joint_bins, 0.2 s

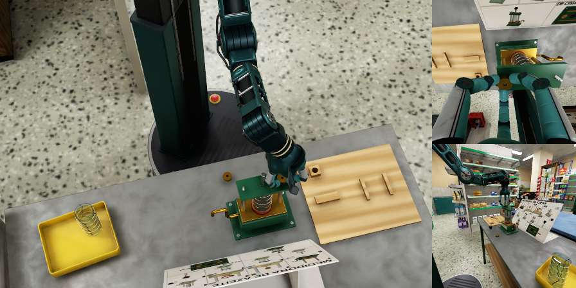R joints 55 30 72 34 -81 121, 415 -375 224, 0 0 -100, -100 -7 0, 21, tips 0 -18 151, 17 10 152, -17 10 151. Torso joints 841. Base. Camera 599 -1050 1668, -23 42 -88, 90 42 -4

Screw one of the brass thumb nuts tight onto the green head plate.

129 134 117 135 118 107 38 128 123 130 136 132 131 121 132 131 128 128 128 128
